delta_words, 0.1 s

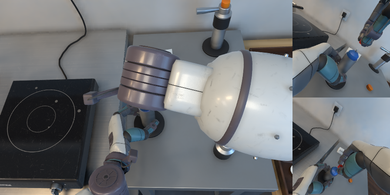R -54 508 318, 0 100 1, -9 -1 100, 7, tips 22 43 153, 30 73 155, 6 67 154. L -59 649 314, 65 50 57, 66 1 -75, 37, tips 22 -28 153, 30 -85 155, 7 -86 155. Camera 703, -8 86 51, 100 9 0

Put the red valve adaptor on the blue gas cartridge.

R left 1 down 8 tipaway 0 close 7t502509497i500492497m500499499 L away 1 tipaway 0 close 15t504470492i500519495m500511497
